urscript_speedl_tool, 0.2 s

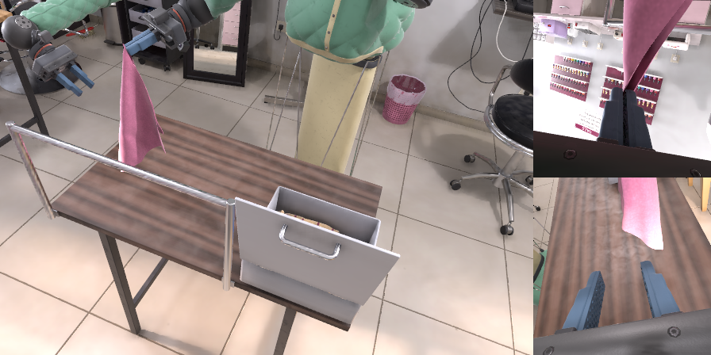R -463 627 971, 77 56 -29, -35 -1 -94, 40. L -279 444 871, -73 31 -61, 64 0 -77, 2. Camera 1653, 7 69 72, 100 -10 0

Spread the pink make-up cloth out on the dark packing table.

speedl(in_tool([-0.024, -0.015, -0.007, 0.01, 0.11, 0.02]), a=5) # right
rq_move(163) # right
speedl(in_tool([0.008, -0.011, -0.030, 0.58, 0.00, 0.19]), a=5) # left
rq_move(246) # left
